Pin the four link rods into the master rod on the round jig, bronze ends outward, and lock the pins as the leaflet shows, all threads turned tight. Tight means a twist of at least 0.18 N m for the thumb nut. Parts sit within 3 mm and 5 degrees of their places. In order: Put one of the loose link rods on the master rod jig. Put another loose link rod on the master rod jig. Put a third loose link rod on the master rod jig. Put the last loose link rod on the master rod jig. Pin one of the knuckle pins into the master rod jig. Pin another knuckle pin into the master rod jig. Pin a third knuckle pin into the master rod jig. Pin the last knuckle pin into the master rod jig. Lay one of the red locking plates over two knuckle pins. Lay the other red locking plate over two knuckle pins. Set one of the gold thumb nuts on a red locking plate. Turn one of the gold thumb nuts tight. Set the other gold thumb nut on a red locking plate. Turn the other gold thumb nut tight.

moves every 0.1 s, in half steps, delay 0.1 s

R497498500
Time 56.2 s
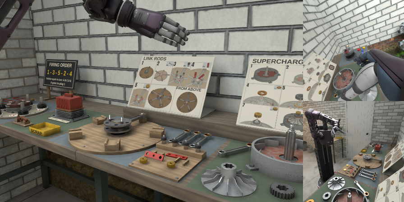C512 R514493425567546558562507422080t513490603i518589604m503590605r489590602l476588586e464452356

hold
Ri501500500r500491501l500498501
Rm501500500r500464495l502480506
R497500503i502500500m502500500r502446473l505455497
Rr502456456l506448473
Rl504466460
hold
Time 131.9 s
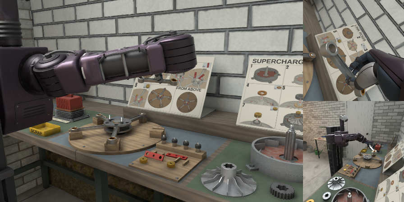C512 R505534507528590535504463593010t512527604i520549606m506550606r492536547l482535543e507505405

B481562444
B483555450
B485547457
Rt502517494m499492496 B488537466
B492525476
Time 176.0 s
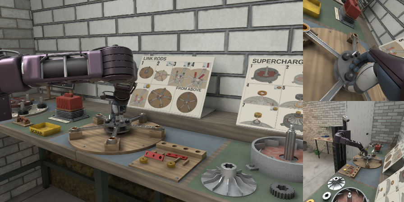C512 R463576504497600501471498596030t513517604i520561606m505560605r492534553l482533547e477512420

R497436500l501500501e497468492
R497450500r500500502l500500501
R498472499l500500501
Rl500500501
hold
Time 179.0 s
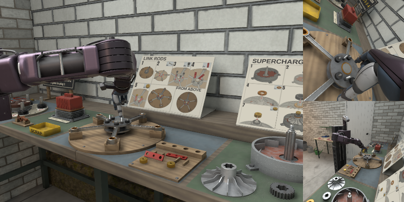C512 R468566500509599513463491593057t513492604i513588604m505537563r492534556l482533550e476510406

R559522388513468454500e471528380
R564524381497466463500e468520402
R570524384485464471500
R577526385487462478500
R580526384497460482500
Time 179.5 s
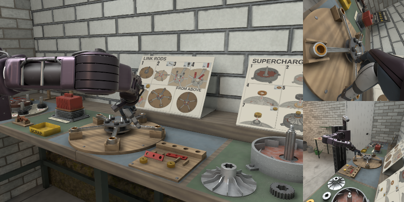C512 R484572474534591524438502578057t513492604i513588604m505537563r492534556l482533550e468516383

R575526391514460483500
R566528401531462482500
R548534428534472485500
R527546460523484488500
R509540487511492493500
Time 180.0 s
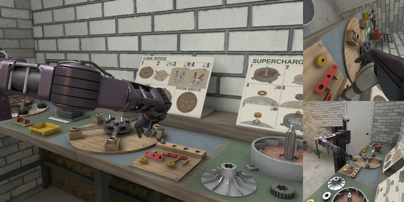C512 R500579452535580548419500559057t513492604i513588604m505537563r492534556l482533550e463520373

R503524497
R499506502
hold
hold
hold
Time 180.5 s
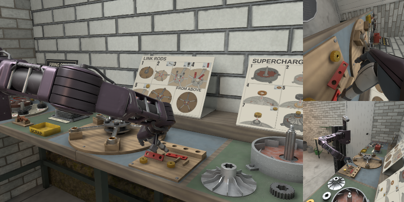C512 R501583451536578551418500557057t513492604i513588604m505537563r492534556l482533550e463521374

hold
R499498502
R500498503
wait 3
R496514502499500502500
R495530503495500503500
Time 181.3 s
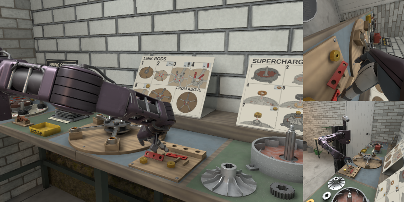C512 R501583451536578551418500557057t513492604i513588604m505537563r492534556l482533550e463521374

R497540503
R499534502
R499522502
hold
hold
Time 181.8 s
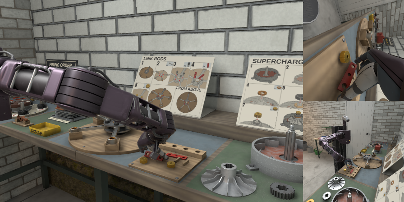C512 R501590451534580550418500557057t513492604i513588604m505537563r492534556l482533550e465523377

hold
Rt500507501i500495501
hold
Rt500506500i500494500
Rt500504500i500495500
Rt500502501i500497501
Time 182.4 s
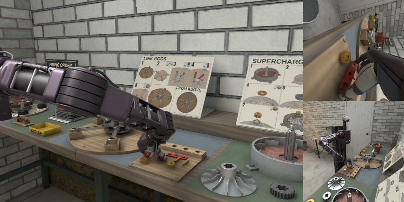C512 R501590451534580550418500557049t513498605i513583605m505537563r492534556l482533550e465523377

Rt500507502i500493502m500500497r500500498l500500498
hold
Rt500508501r500500497
R499494502i500493501m500500497l500500498
R499468502r500500498
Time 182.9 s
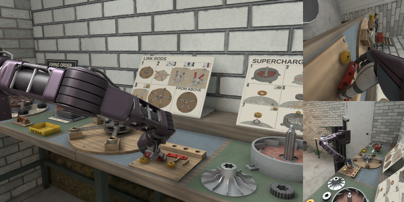C512 R501590451534580550418500557048t513498605i513581606m505537560r492533553l482533548e465523377

R497436503499502502500m500500497r500500498l500500498
R487408515493508505500
R476392535489516509500m500500497r500500498l500501498
R458394561481530516500
R444402584479542522500
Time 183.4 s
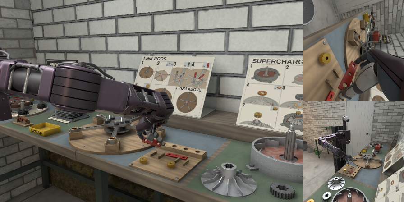C512 R498573455534583543422500562048t513498605i513581606m505537555r492533551l482534545e463519374

R431422602486550522500r500501499l500501499
R425440609497556521500
R425462612510556522500e524468549
R431478609520552523500e526464556
R440490617523550525500r500501499e532470577
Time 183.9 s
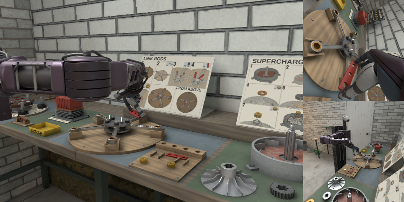C512 R484559476533591525450494587048t513498605i513581606m505537555r492534549l482535544e468515382

R449500627524548531500e536492596
R451506634516548540500
R449514633508550549500
R438516613493550557500
R430520585480546564500
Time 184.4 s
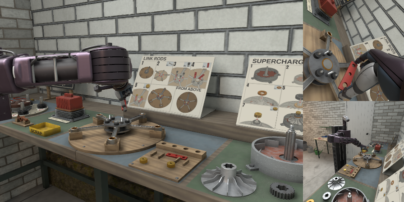C512 R469558508515595526497474597048t513498605i513581606m505537555r492535548l482535544e476513412

R428524554471540562500
R437528530470530551500e494494574
R459538515479518534500
R478546507489510519500
R490538502
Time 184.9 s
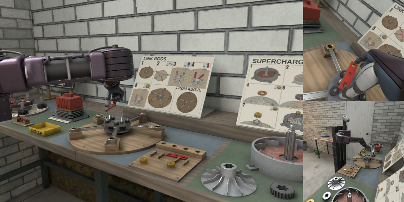C512 R455566518479598507528499596048t513498605i513581606m505537555r492535548l482535544e476514428

R496520499
hold
hold
hold
hold
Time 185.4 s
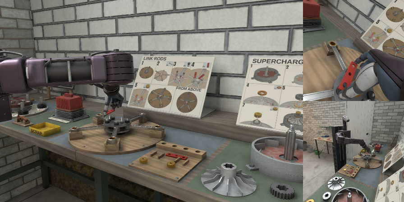C512 R454570518478597507529500596048t513498605i513581606m505537555r492535548l482535544e476516429

hold
R498500499
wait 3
R498504499500500494500
R500512500499498489500
R497516500498498490500
R497516500
R497516500
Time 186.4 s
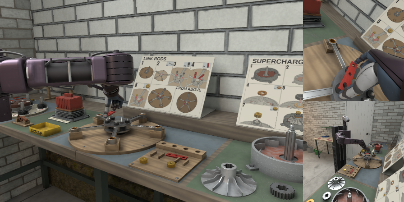C512 R455572518483598505528500596048t513498605i513581606m505537555r492535548l482535544e476517429

R497516500
R497516500
R497514500
hold
R497504500
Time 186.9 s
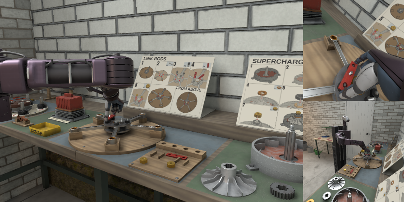C512 R455576518483598505528500596048t513498605i513581606m505537555r492535548l482535544e476519430

R497500500
hold
hold
Rt500503501i500496501
Rt500501500i500500501
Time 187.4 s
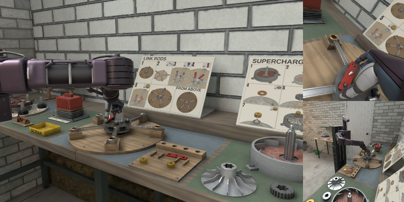C512 R455576518483598505528500596048t513498605i513581606m505537555r492535548l482535544e476519430

Rt500498500i500502500
Rt500496499i500504499
hold
Rt500498500
Rt500498500i500502500m500500503r500500502l500500501
Rt500498500m500500505l500498504
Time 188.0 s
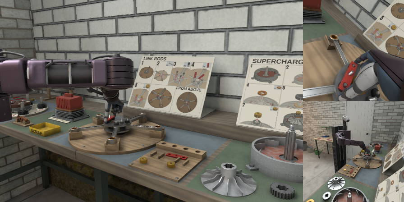C512 R455576518483598505528500596055t513494604i513586605m505537555r492535548l482535544e476519430

Rm500499506r500499505l500499503
Rm500500505
Rt500499500r500499504l500500501
Rl500500501
R499482502r500500502l501499503
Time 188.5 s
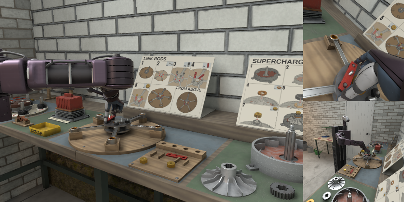C512 R455576518483598505528500596056t513492604i513585605m505537562r492534554l481534547e476519430

R500454500501502498500
R517440496506512492500
R546450492515528479500
R579476481524546468500
R601498468530560462500
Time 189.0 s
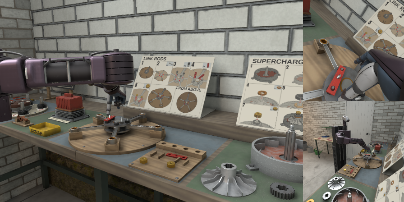C512 R463567517496599516542488590057t512491604i513585605m505537562r492534556l482533550e476517425

R606512446531570466500e501542446
R602516427529572472500
R594516409524574481500
R585518397519572490500
R576518396515568497500e493520447
